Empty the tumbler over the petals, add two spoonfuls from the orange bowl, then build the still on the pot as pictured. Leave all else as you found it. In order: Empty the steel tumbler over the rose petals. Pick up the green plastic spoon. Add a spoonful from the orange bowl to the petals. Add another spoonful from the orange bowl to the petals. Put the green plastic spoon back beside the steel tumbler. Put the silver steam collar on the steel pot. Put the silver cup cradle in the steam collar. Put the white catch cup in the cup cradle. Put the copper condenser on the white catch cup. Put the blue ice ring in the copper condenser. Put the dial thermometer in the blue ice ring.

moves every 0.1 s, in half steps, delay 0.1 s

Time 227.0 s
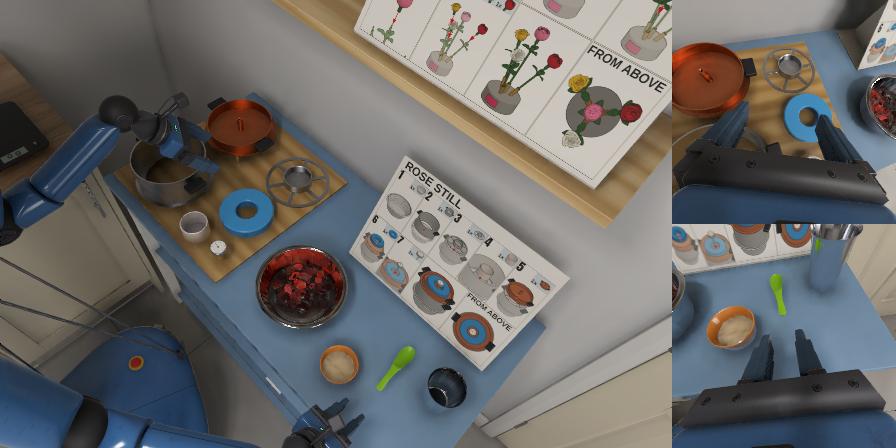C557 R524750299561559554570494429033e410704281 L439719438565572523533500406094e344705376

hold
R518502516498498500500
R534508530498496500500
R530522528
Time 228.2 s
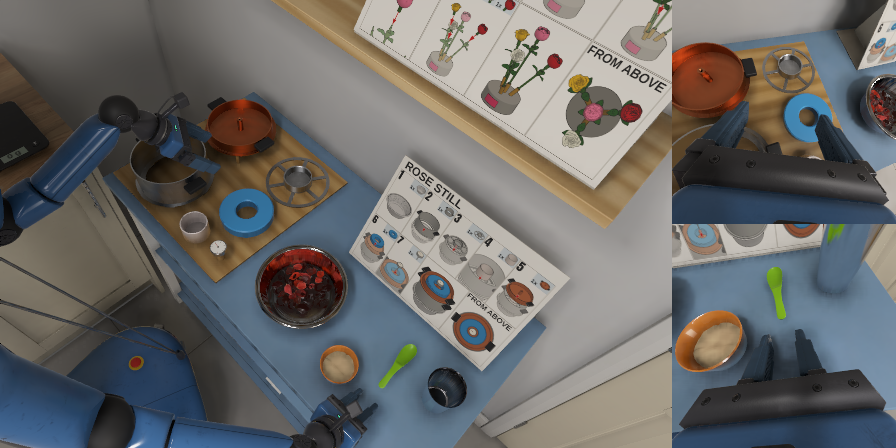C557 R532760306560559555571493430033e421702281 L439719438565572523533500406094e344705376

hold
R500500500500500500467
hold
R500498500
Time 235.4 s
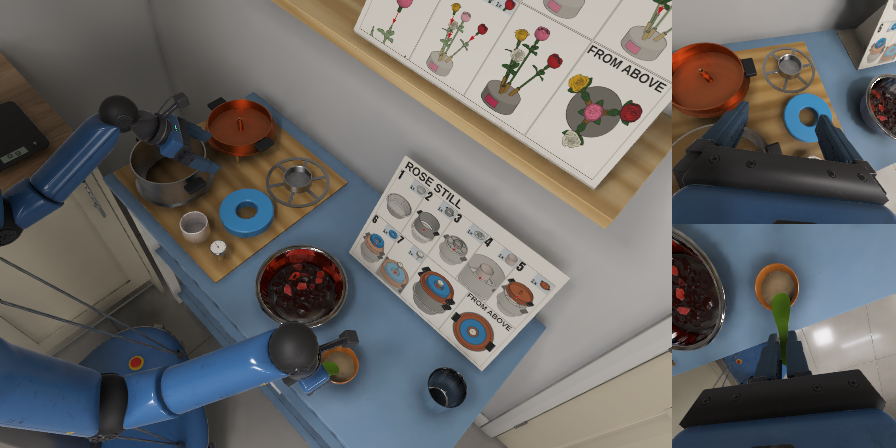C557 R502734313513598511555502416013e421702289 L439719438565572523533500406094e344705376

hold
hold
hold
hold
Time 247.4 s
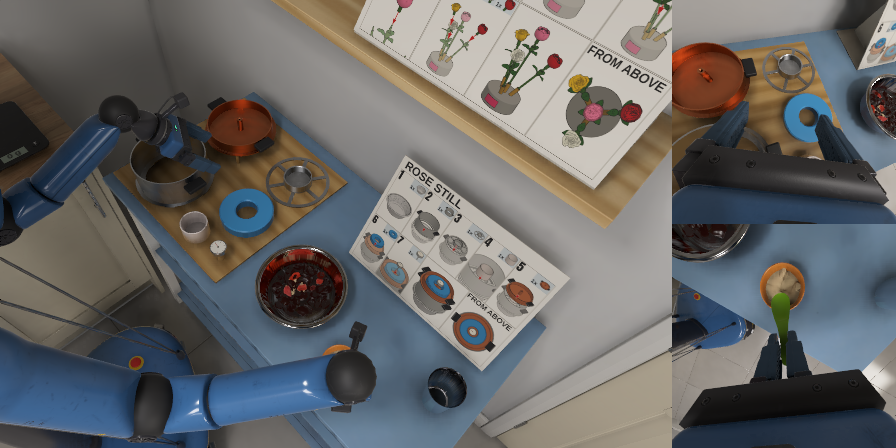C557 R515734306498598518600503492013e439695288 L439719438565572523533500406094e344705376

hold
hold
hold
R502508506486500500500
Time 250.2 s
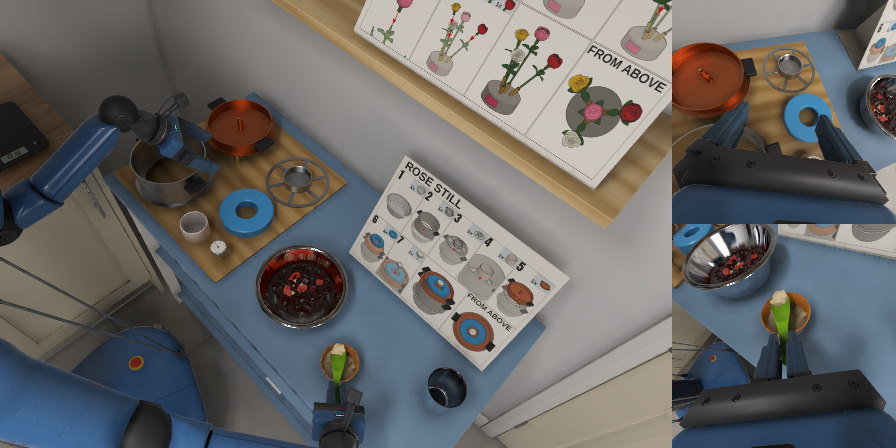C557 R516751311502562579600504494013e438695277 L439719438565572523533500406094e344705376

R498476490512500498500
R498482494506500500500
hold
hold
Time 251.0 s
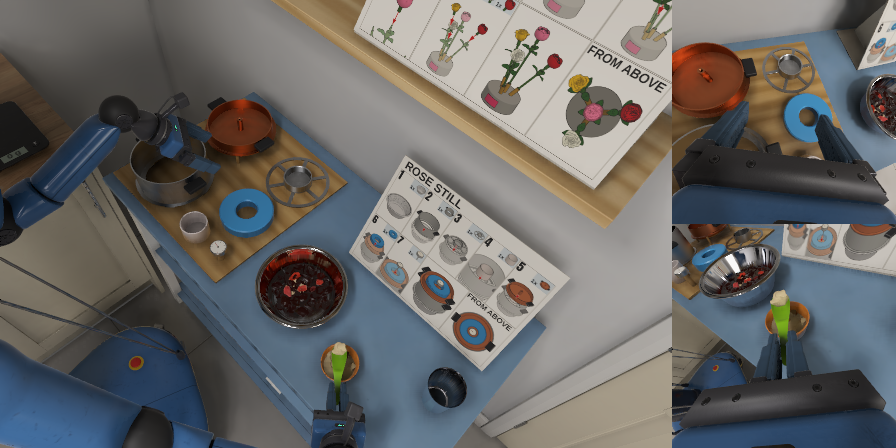C557 R516747309502554584600504495013e439695275 L439719438565572523533500406094e344705376

hold
hold
R492492508500506500500
R486484518500512500500
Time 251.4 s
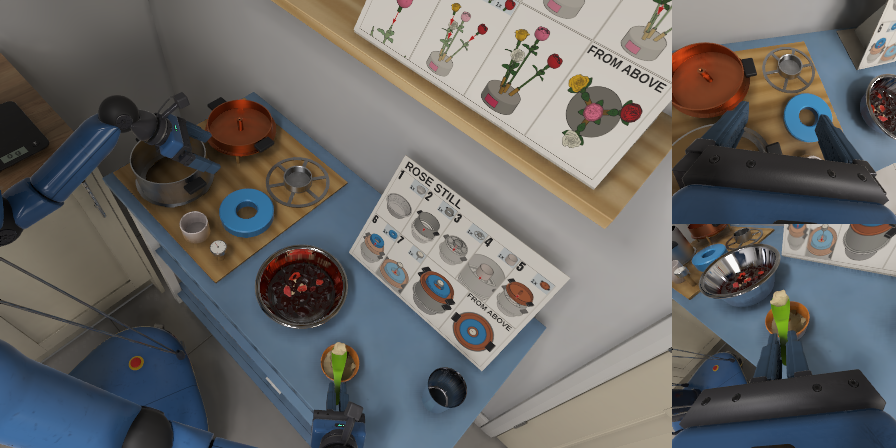C557 R516747309503554584600504494013e439695275 L439719438565572523533500406094e344705376

R476474534500520500500
R468466546500526500500
R460470552500530500500
R458478554500530500500
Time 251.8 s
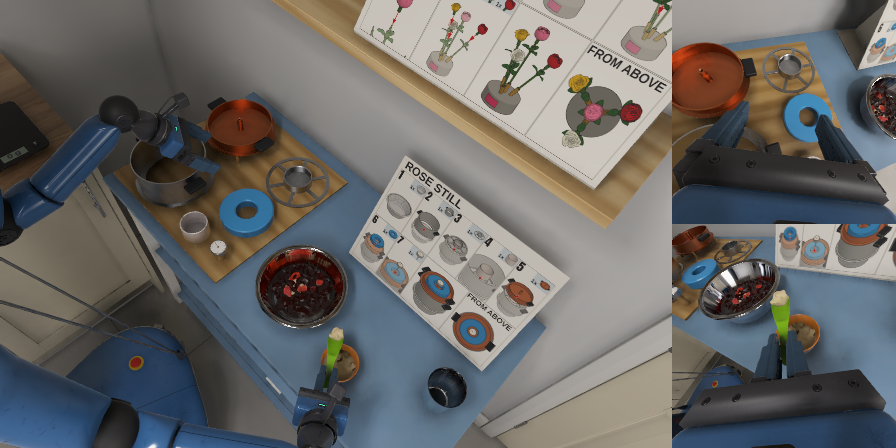C557 R511742316514555582598504480013e424701280 L439719438565572523533500406094e344705376

R455488556500532500500
R455494558500532500500
R455496558500530500500
R453494556500530500500
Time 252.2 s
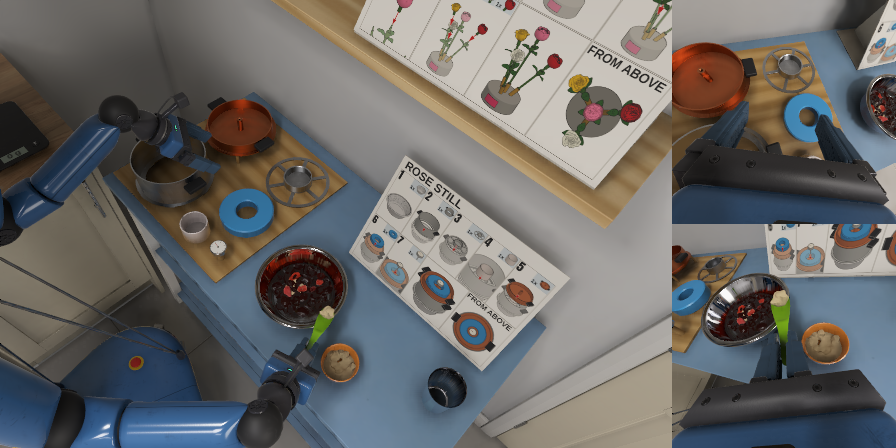C557 R500739330536556575589504454013e402705284 L439719438565572523533500406094e344705376

R456490554500532500500
R458488552498530498500
R464486546492522496500
R472488536486514496500
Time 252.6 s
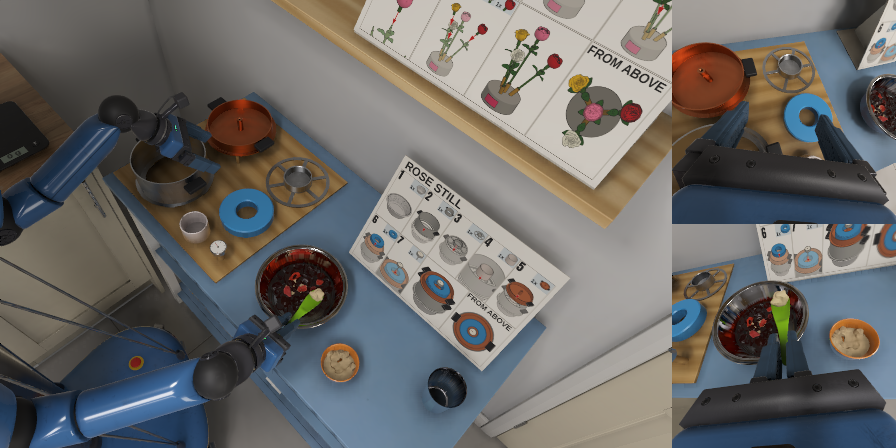C557 R490737342552557563576502435013e385704280 L439719438565572523533500406094e344705376

R484490528476506494500
R492492520470498492500
R494494516466496492500
R494496516464496494500
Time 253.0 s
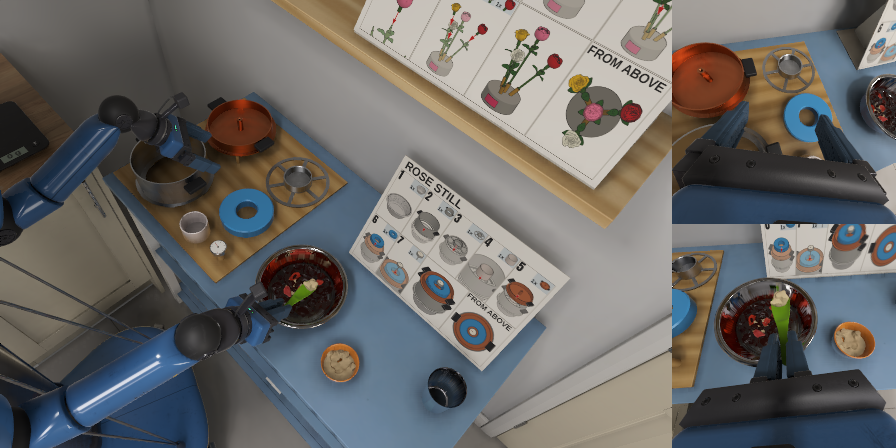C557 R487734347557565550574485434013e385704277 L439719438565572523533500406094e344705376

R494494516464494492500
R494494514464494492500
R496494512466494490500
R496494512468492490500
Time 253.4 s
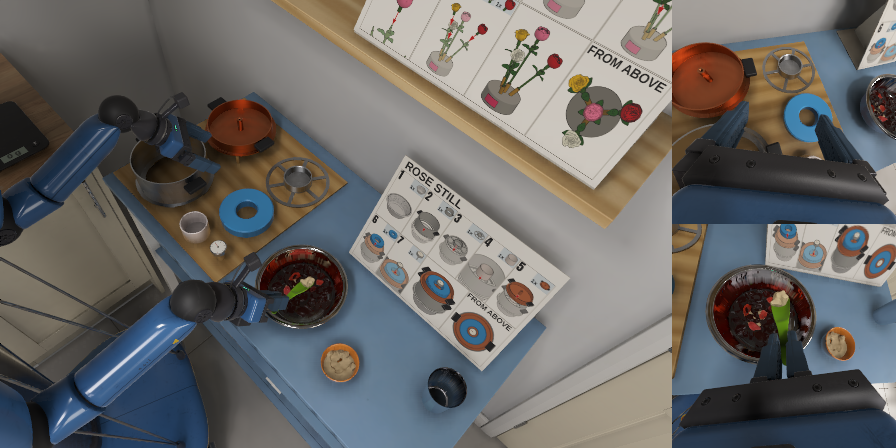C557 R486733351560573533575463445013e391705279 L439719438565572523533500406094e344705376

R498494510468490488500
R498496506470488486500
R500496504472486484500
R500496502472484484500
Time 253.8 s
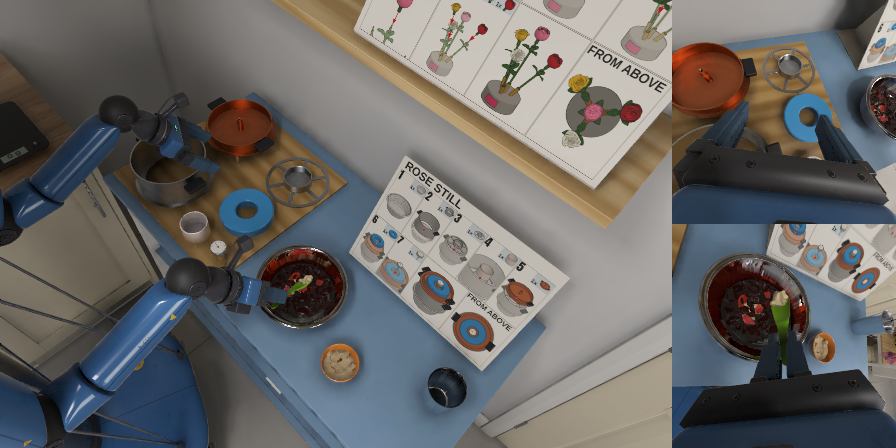C557 R485732353566572521573444462013e394705281 L439719438565572523533500406094e344705376

R500496502472482484500
R500496502472482484500
R502496502472484484500
R502496504472484484500
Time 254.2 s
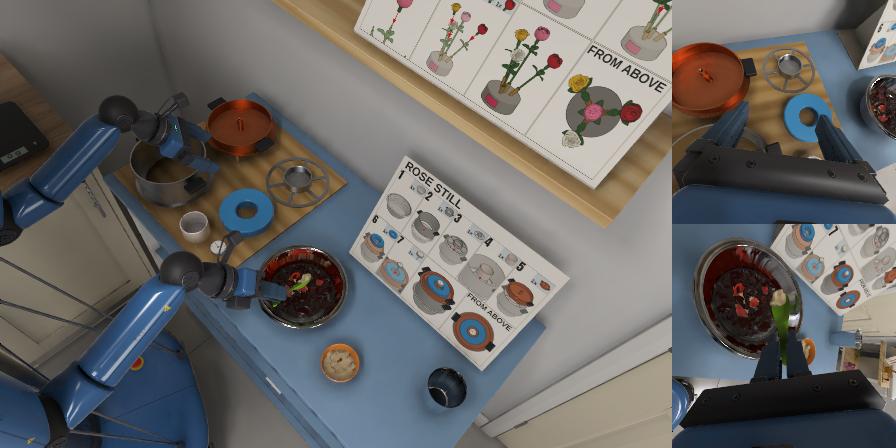C557 R485731353573567515569429486013e395705282 L439719438565572523533500406094e344705376

R500496504472484484500
R500496502472484484500
R500494502472482482500
R500494504472482482500
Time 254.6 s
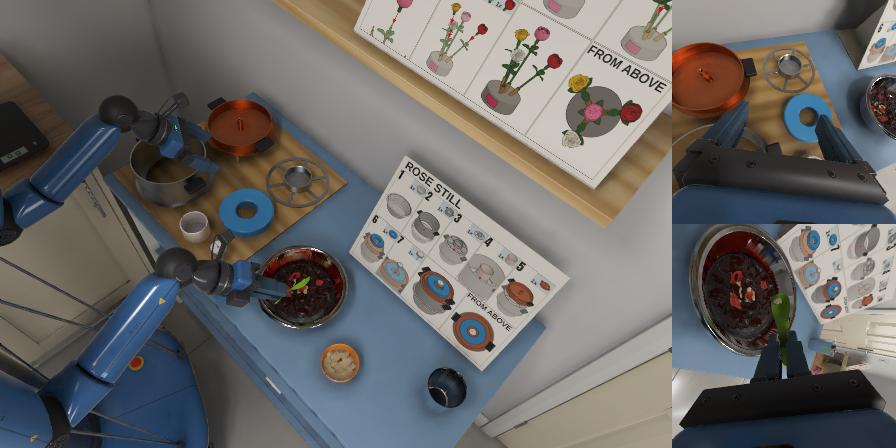C557 R486731354578561510561421507013e395705282 L439719438565572523533500406094e344705376

R500496504472484484500
R500496504472484484500
R500494504472484484500
R500494504474484484500
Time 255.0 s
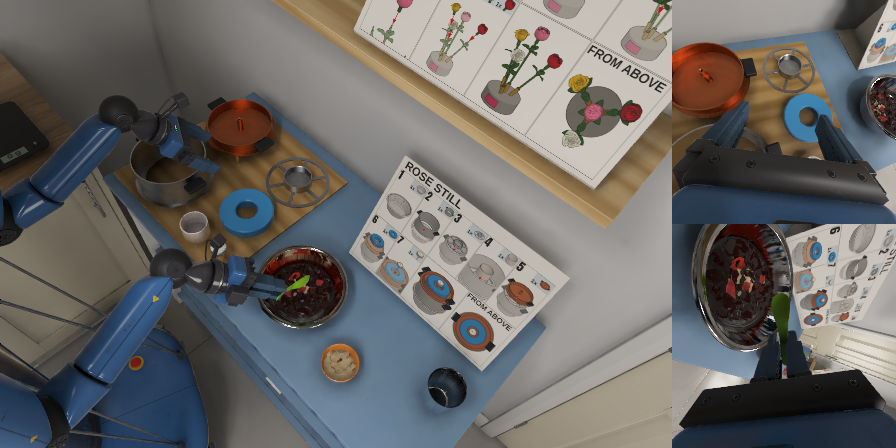C557 R486729355585551509545418535013e395705281 L439719438565572523533500406094e344705376

R500494504478486488500
R500496502484490490500
R500498502490494492500
R500500502492496496500
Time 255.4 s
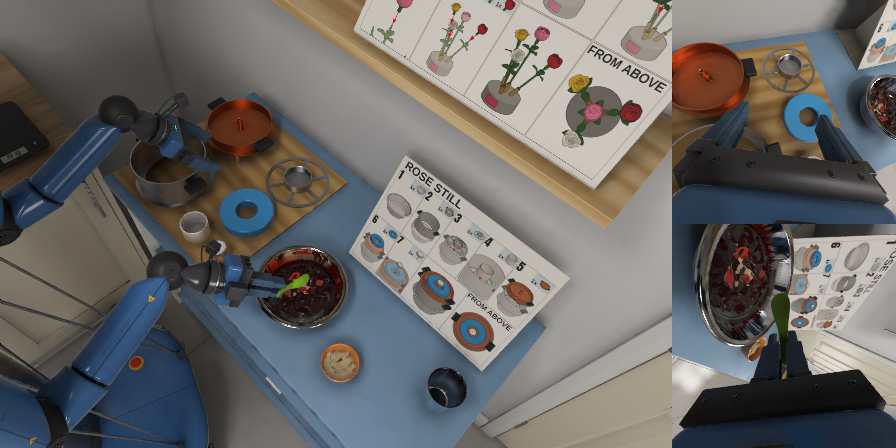C557 R486728355589545510534421551013e395705280 L439719438565572523533500406094e344705376

hold
hold
R500498500
hold
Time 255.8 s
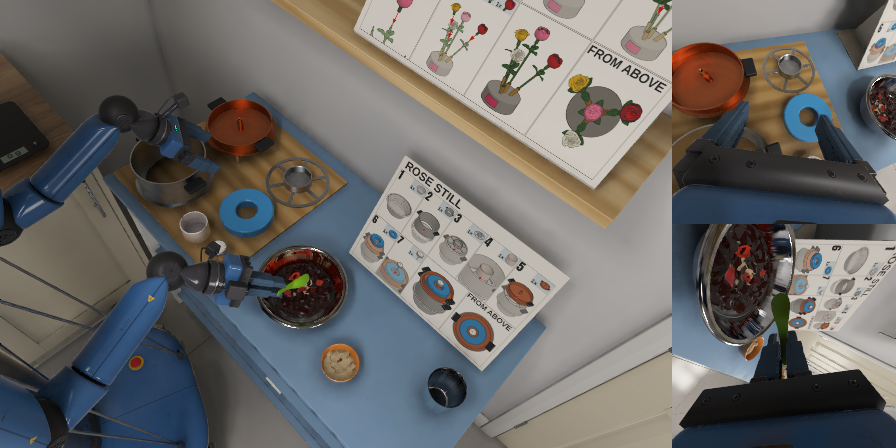C557 R486729356589544509532422554013e395705280 L439719438565572523533500406094e344705376

hold
hold
hold
hold
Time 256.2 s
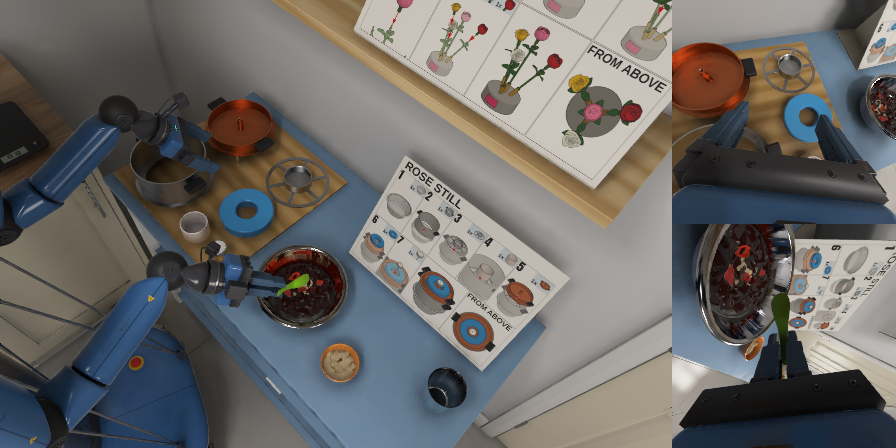C557 R486728356589544509533422554013e395705280 L439719438565572523533500406094e344705376

hold
hold
R508498494506502502500
R518496488512504506500
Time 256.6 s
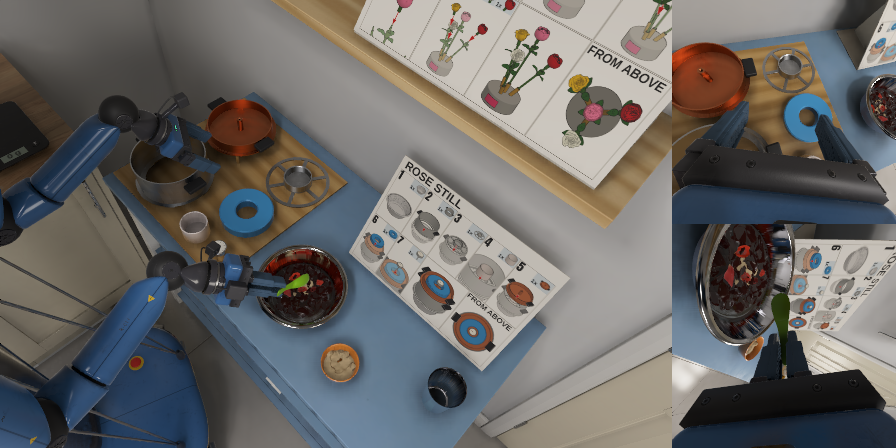C557 R486728356589544510533422553013e395705280 L439719438565572523533500406094e344705376

R530492480518506510500
R538490474526510514500
R544490472530510516500
R544494472530510516500
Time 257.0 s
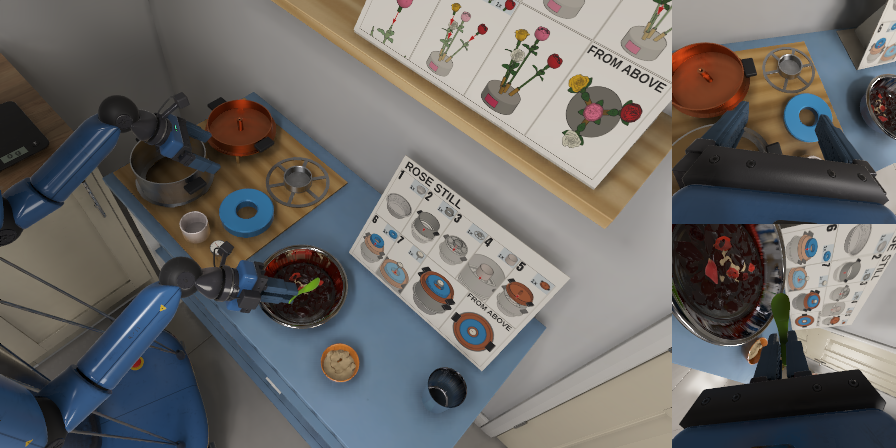C557 R493727351586550512543418538013e394705281 L439719438565572523533500406094e344705376

R544498472530512516500
R544504472530512516500
R544510474530512516500
R542516474530512516500
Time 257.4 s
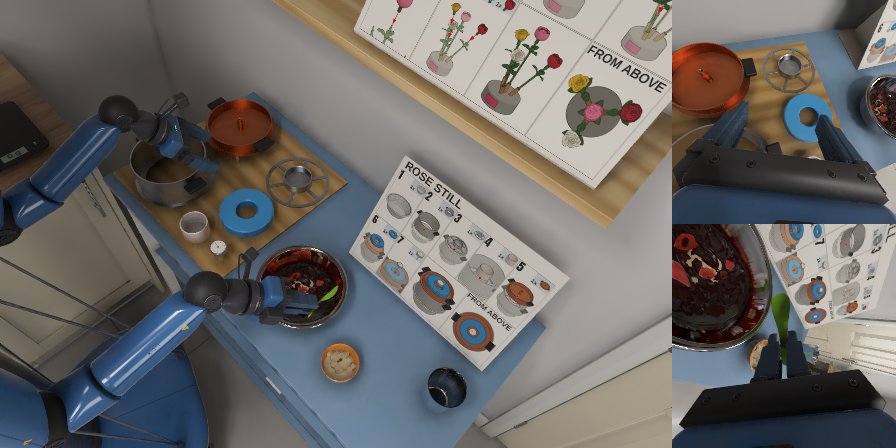C557 R503727345580557518556418514013e396705283 L439719438565572523533500406094e344705376

R542520472530510516500
R542524472530510516500
R542524474530512516500
R542524474530512518500
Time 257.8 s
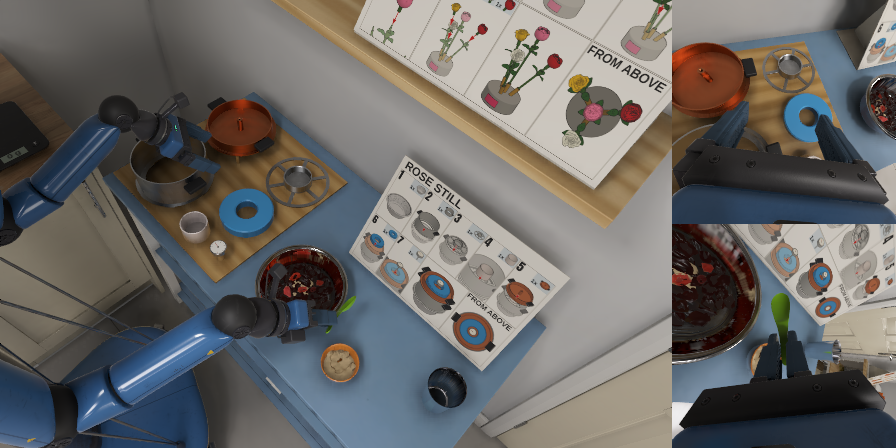C557 R512731340575562525565424493013e399705285 L439719438565572523533500406094e344705376

R542522474530510518500
R542522474530510516500
R542522474530512516500
R540524474530512516500
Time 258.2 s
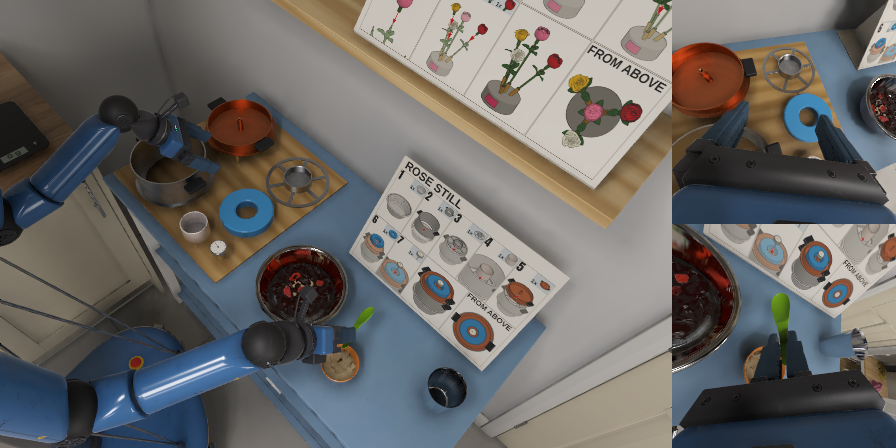C557 R523737333568565535574440468013e406705287 L439719438565572523533500406094e344705376

R540524476528510516500
R542524476528510516500
R542524476530512516500
R540526474530512516500
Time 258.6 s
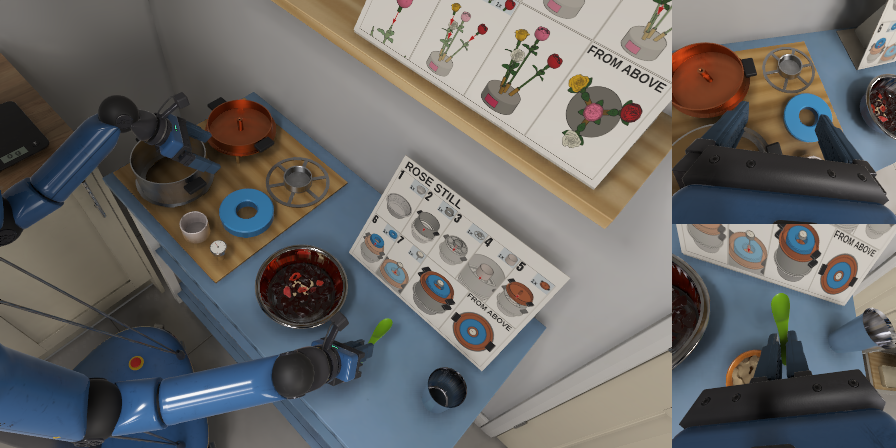C557 R532743328563564544577459450013e415703288 L439719438565572523533500406094e344705376

R540526474530512516500
R540526476530510518500
R538530478528510516500
R532532480524510514500
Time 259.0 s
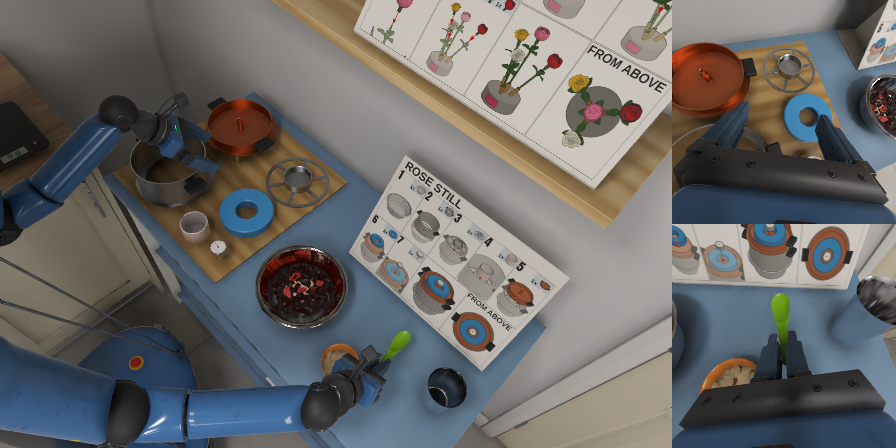C557 R541749323558561554576483437013e427700286 L439719438565572523533500406094e344705376

R520538486514506508500
R508544494506502504500
R500536498
R498522500
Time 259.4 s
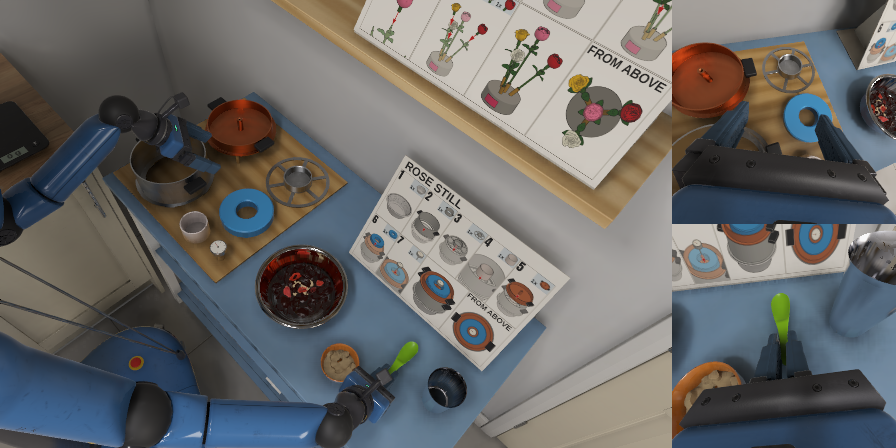C557 R545758320557559557574494433013e436696285 L439719438565572523533500406094e344705376

R500512500
R500506502500500500517
hold
hold
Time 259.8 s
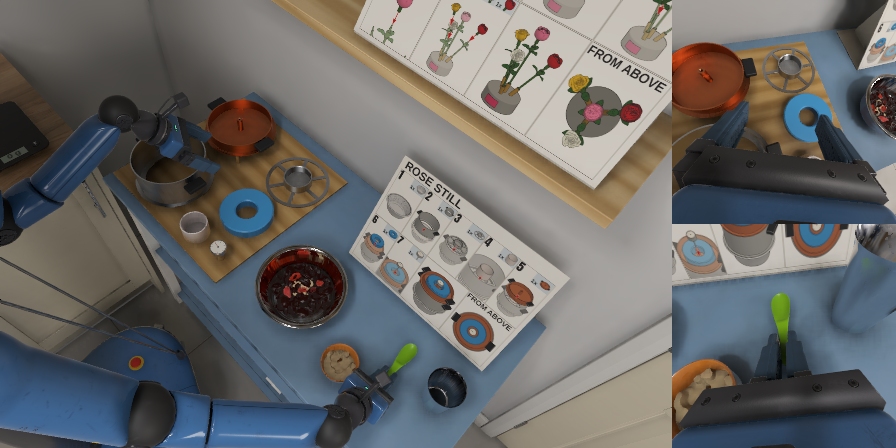C557 R545760320557559557574494433013e438695285 L439719438565572523533500406094e344705376

hold
hold
hold
hold
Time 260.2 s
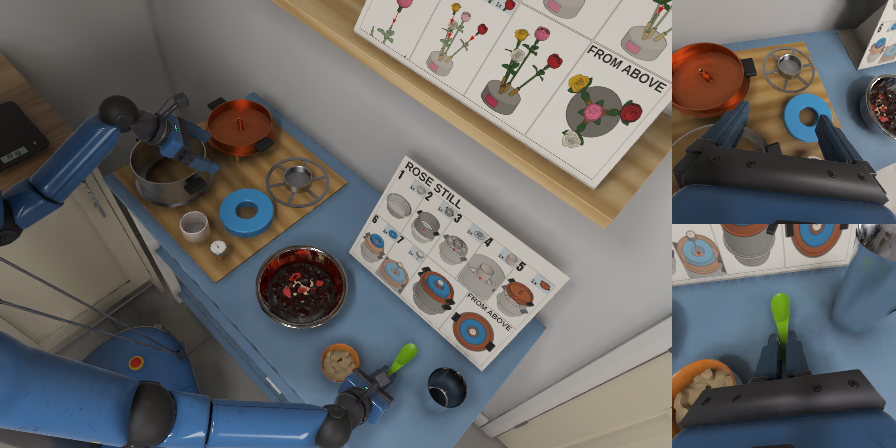C557 R545760320557559557574494433013e437696285 L439719438565572523533500406094e344705376

hold
hold
hold
hold
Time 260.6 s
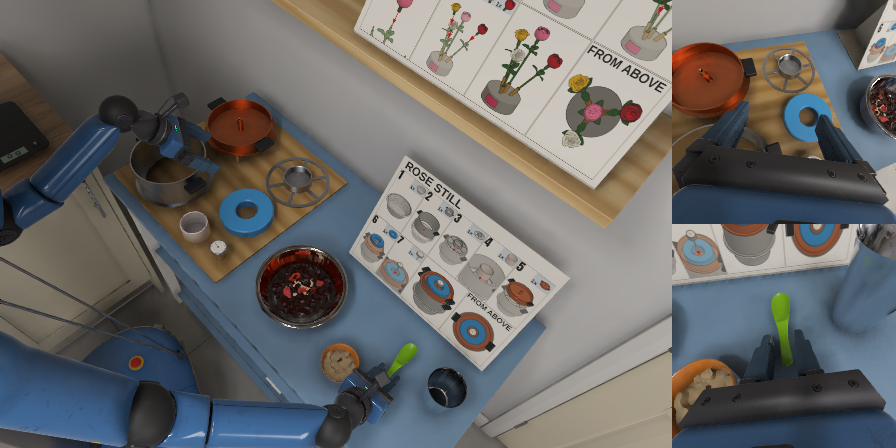C557 R545761321557559557574494433030e438696285 L439719438565572523533500406094e344705376

R494484494 L488504518500508502460
R486466486500502500500 L474508540500518502460
R480442484498508504500 L457510562500526504460
R474424484498516508500 L447514578500532506500
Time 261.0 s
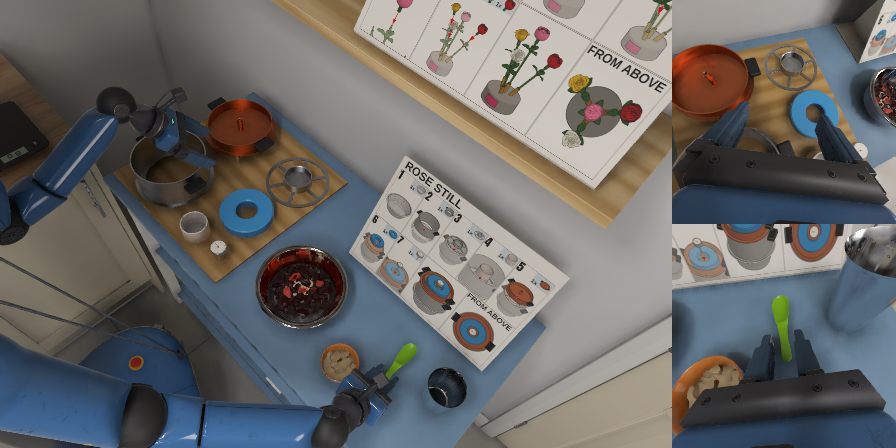C557 R543756318558559556573494432030e434697284 L435720444566573517524500403094e346705377

R472410486496524510500 L443514585498536506460
R472406488496530514500 L441514585498536504467
R472404488496530516500 L441514585500536504500
R472406488498530514500 L445516580502534506500
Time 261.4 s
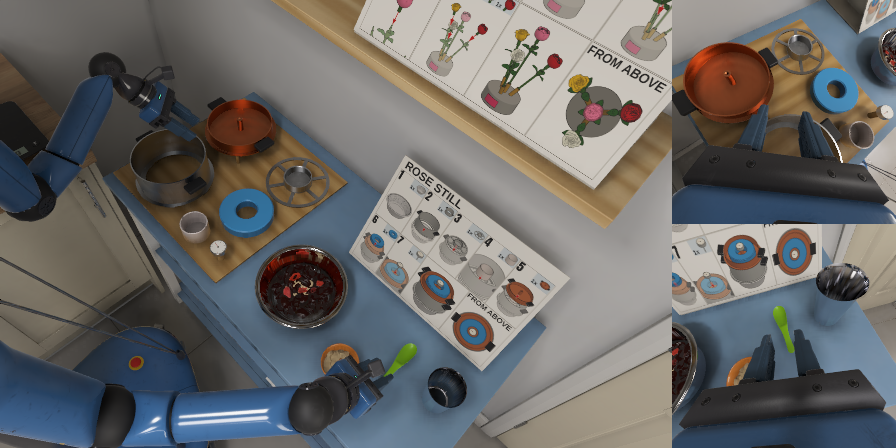C557 R537736315562566543559498419030e422702285 L422723463566575498497500400040e355705391

R476420490498526512500 L459524560500526506500
R482440490498520510500 L474532536500516504500
R492466494498512506500 L488530516
R498490498 L498522504
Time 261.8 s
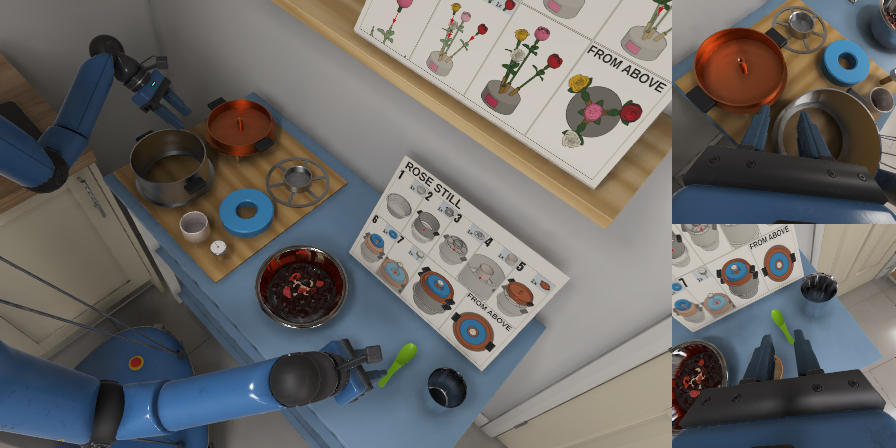C557 R532720313563572530544500410030e420702286 L414729475563576487480499402040e358702406

L502514498
hold
hold
hold
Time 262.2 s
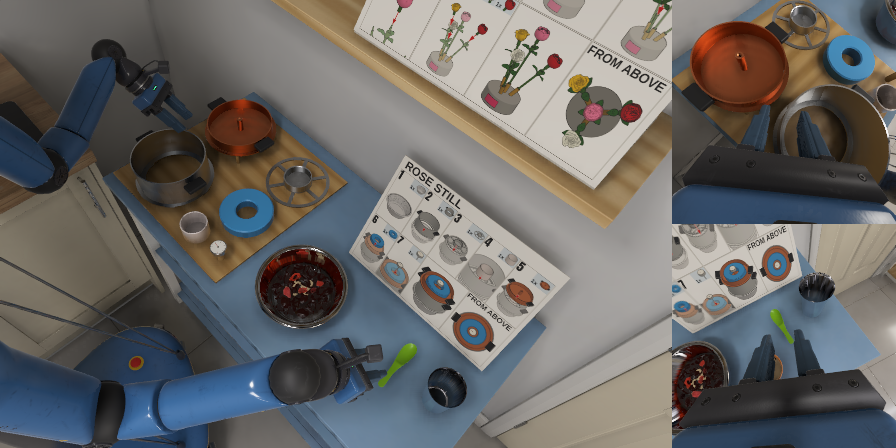C557 R532720313562572530543500410030e420702286 L415732474563577487480500402040e357702406

hold
hold
hold
hold
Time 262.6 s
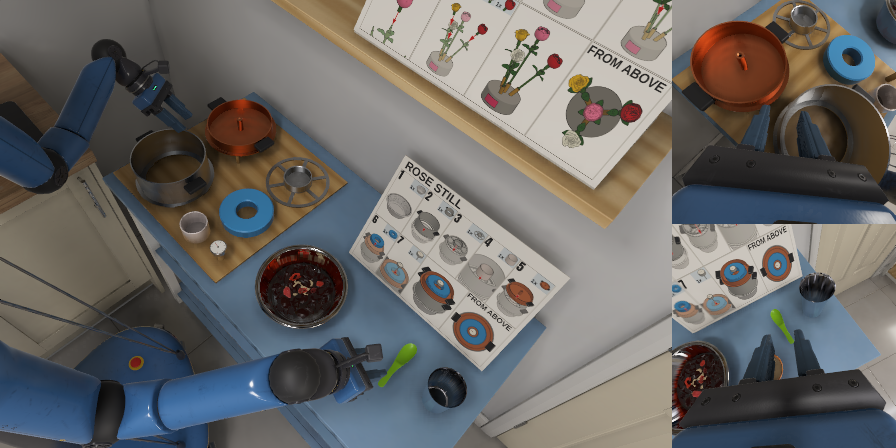C557 R532719313562572530543500410030e420702286 L415732475563577487480500402040e357702406

hold
L496512500
L494528500500502500500
L496542498
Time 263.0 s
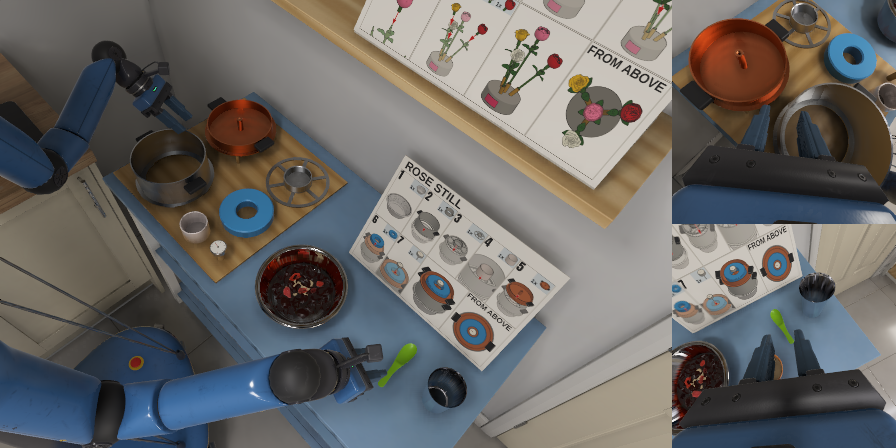C557 R532719313562572530543500410030e420702286 L414734474563577487480500402040e357702406

L496546498
L498542500
L500532500
L500520500
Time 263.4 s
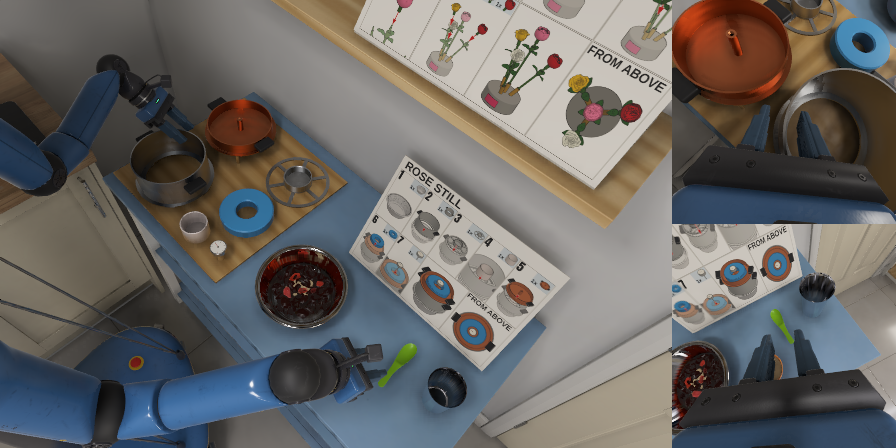C557 R532719313562572530543500410030e420702286 L414743474563577487479500402040e357702405

L500508500
L500502500
hold
L498500498500500500460
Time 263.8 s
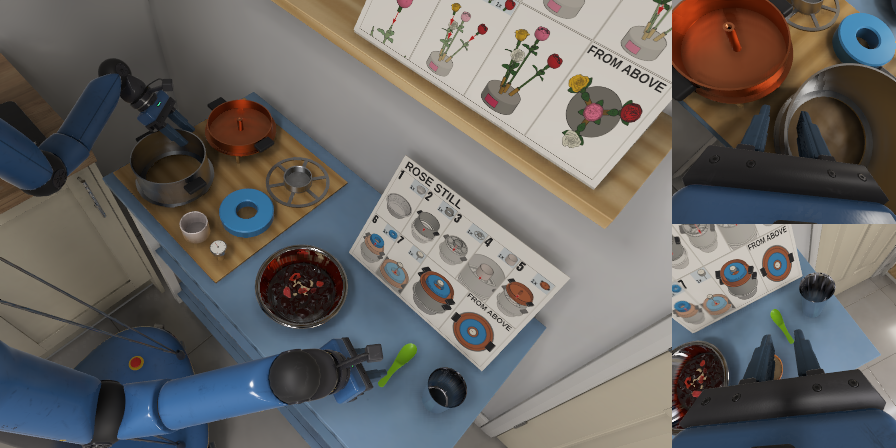C557 R532719313562572530543500410030e420702286 L414745474563577487479500402040e357702405

hold
L500500500
hold
hold
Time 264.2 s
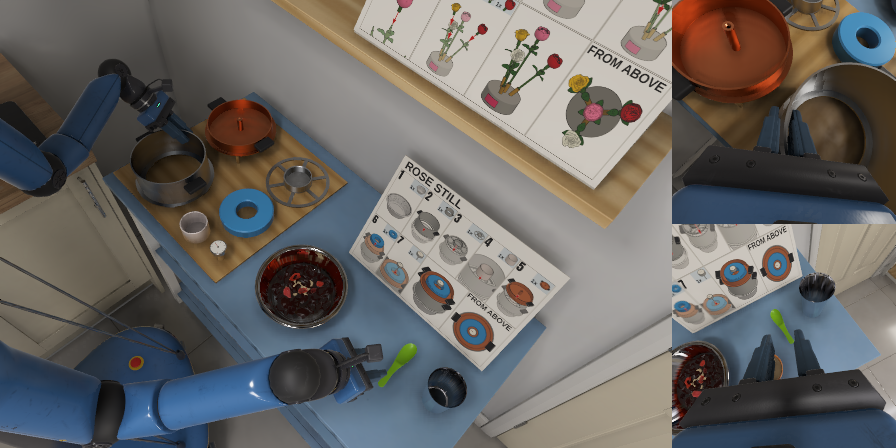C557 R532719313562572530543500410030e420702286 L414745474563577487479500402011e357702405

hold
hold
hold
hold
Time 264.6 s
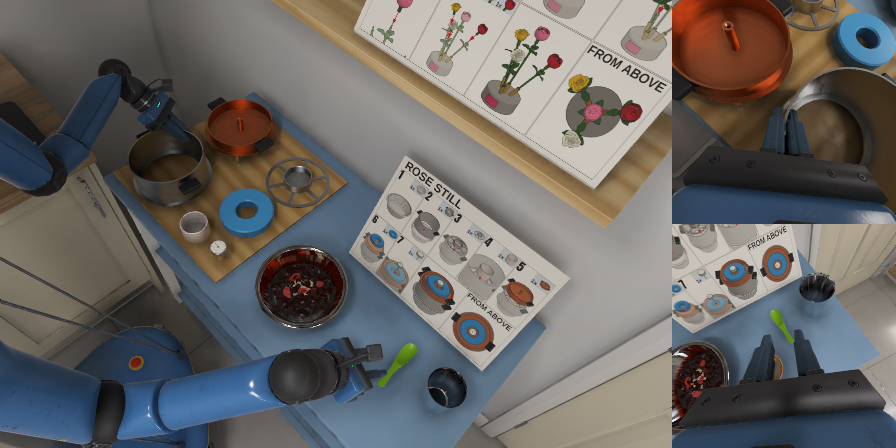C557 R532719313562572530543500410030e420702286 L414745474563577486479500402008e357702405

hold
hold
hold
hold
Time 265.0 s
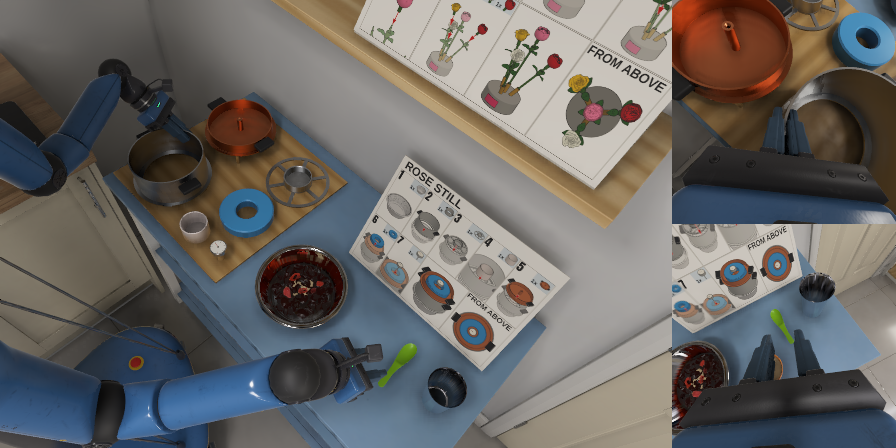C557 R532719313562572530543500410030e420702286 L414745474563577486479500402008e357702405

hold
L500482500
L504460496
L514440484
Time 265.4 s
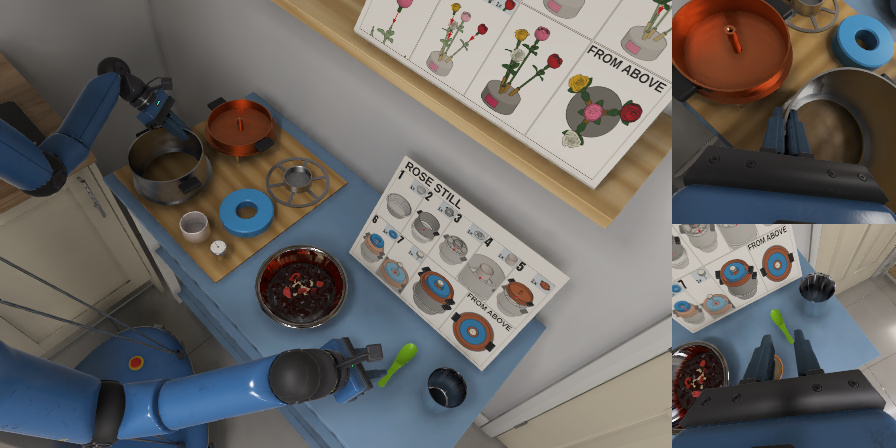C557 R532720313562572530543500410030e420702286 L414743474563577487479500402008e357702405

L526426472
L540422460
L552428450
L561446443
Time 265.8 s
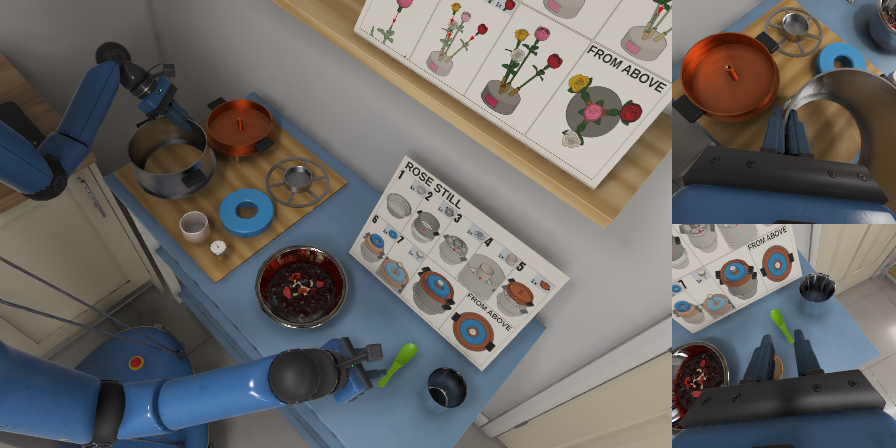C557 R532719313562572530543500410030e420702287 L421727467563577488480501402008e358703402

L565462437
L571478431
L575490427
L575494425
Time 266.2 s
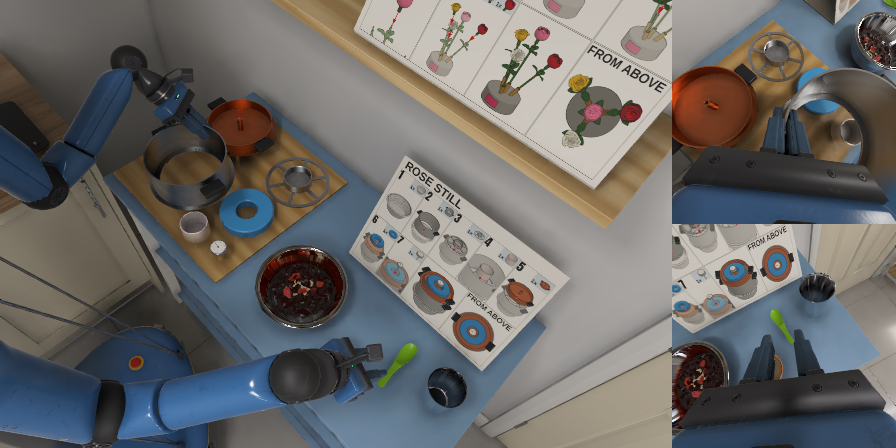C557 R532720313562572530543500410030e420702286 L436720453563577488480501402008e360703397

L575496425
L577496427
L577494427
L577494427
